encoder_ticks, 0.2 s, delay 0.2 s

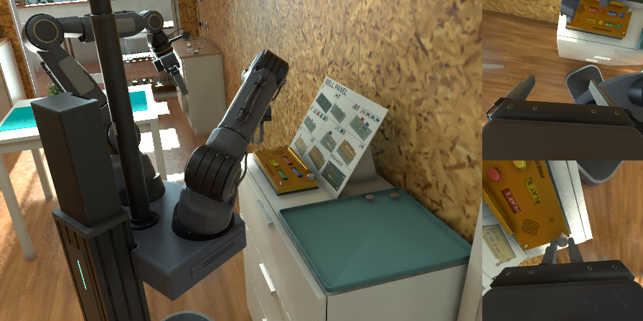R joints -20 64 21 61 -38 73 -172, 544 70 895, 0 -1 -100, -65 76 0, 22. L joints 1 -16 13 111 -11 71 -19, 336 213 1123, 27 -15 -95, -50 -86 0, 110. Torso joints 487. Base. Camera -556 -875 1493, 66 62 -43, 66 -75 -7
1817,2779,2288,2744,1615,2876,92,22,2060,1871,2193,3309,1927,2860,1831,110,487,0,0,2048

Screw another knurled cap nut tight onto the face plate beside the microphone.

1823,2800,2281,2754,1606,2845,99,0,2060,1871,2193,3309,1927,2860,1831,110,487,0,0,2048
